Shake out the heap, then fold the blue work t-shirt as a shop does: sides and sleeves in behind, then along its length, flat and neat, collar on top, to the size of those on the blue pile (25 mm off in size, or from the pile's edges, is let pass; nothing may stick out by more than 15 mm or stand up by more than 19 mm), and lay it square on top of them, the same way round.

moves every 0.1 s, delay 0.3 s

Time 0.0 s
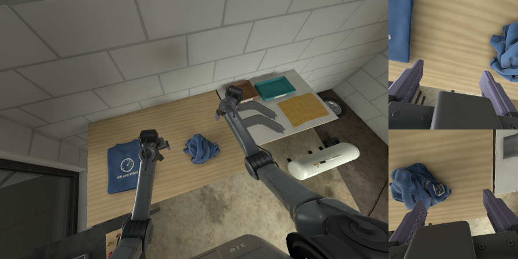C565 R544679358500600500595500531094e561635275 L445694308500600500595500530094e445645218 E482565

hold
R499503494500499500500
R498508484500497500500
R496514473500494500500
R494519464500492500500
R494521459500491500500
R494521458500491500500
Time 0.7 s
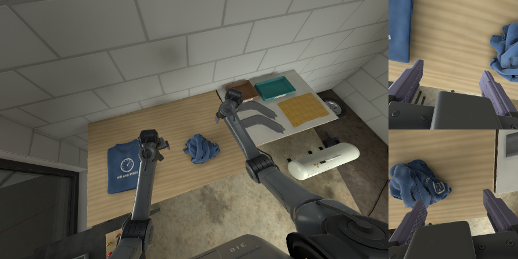C565 R543682351500600500594500535094e563638269 L445694308500600500595500530094e445645218 E482565

R493521459500491500500
R493522459499491500500
R493522458499491500500
R494521459500491500500
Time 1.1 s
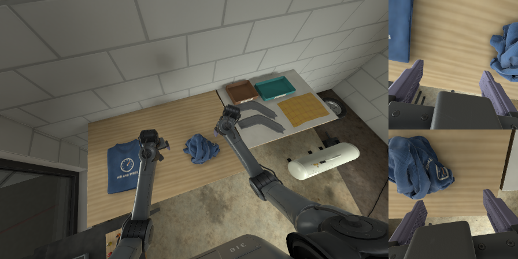C565 R540692333500600501588500548094e568646253 L445694308500600500595500530094e445645218 E482565

R495517465500492500500
R496512475500494500500
R497507488
R499503496
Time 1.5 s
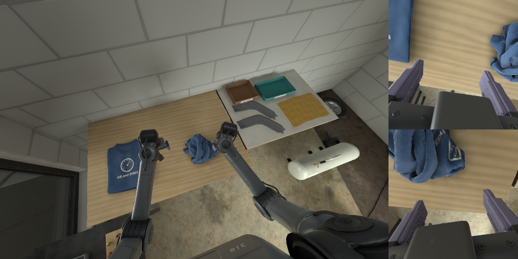C565 R537701315500600500581500559094e570649237 L445694308500600500595500530094e445645218 E482565

hold
hold
R500500500500500500497
R501504500500504500500
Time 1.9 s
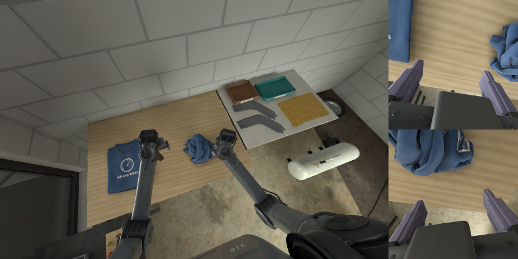C565 R536702312500600500579500561094e570650234 L445694308500600500595500530094e445645218 E482565

R501509501500509500491
R501515501499513500500
R502518501500517500495
R502519501500518500500
R502519501500518500494
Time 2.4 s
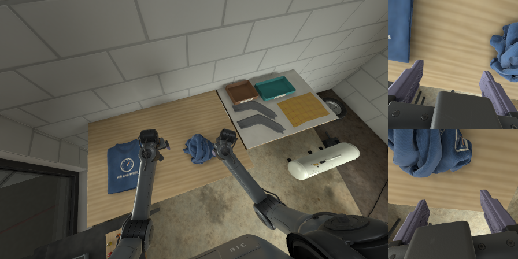C565 R537705312500600500585500553085e567650234 L445694308500600500595500530094e445645218 E482565

R502518502500519500500e474499501
R503518502500519500495
R502519502500518500500
R502518501500516500500
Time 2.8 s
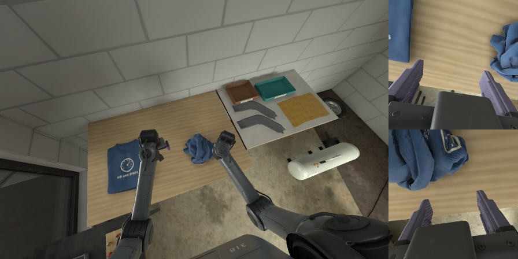C565 R538714313500600500596500528074e557650233 L445694308500600500595500530094e445645218 E482565

R501511500500510499500e493499497
Re510502495
Re514503493
Re513503493
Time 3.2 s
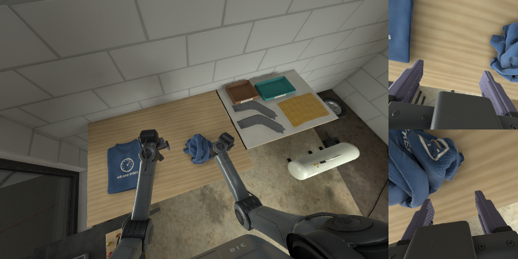C565 R538721313499600499600501503069e548649233 L445694308500600500595500530094e445645218 E482565

R499500501500500501494e511502493
R501506500500506501500
R502513501501513500490
R500516501500516500500
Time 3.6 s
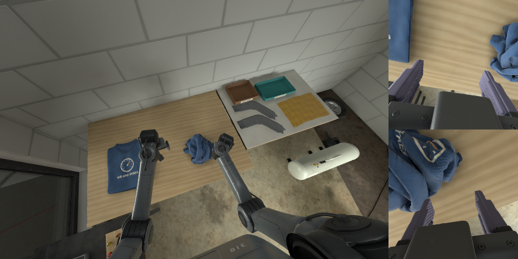C565 R539722313500600499600500501069e554650230 L445694308500600500595500530094e445645218 E482565

R501516501500516500487
R502513501500513500500
R501510501500509500500
R501505501500505500500
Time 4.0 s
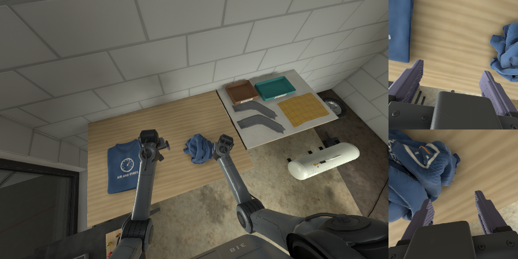C565 R539727314500600499598500482069e548649231 L445694308500600500595500530094e445645218 E482565

R501502500
hold
hold
hold
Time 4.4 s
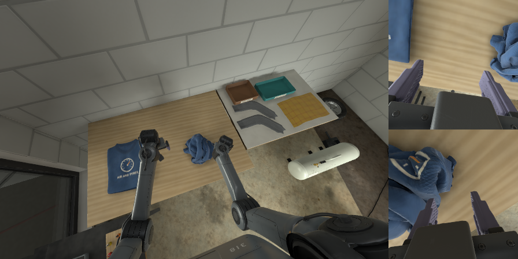C565 R540731314499600499596500471056e546648233 L445694308500600500595500530094e445645218 E482565

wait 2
R499502500
R499505500
R499506501500500500495
R500505501
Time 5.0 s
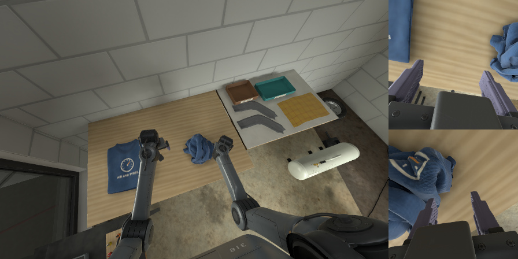C565 R540732314499600499596500471056e545648233 L445694308500600500595500530094e445645218 E482565

R500505501
R500506501
R499506501
R500505500500500500497e502501500
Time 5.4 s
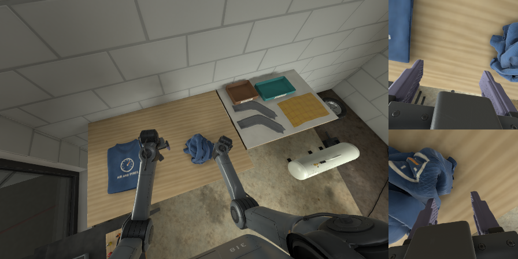C565 R540734314499600499596500471051e544648234 L445694308500600500595500530094e445645218 E482565

R500505500
R501506501
R499506501
R499505500
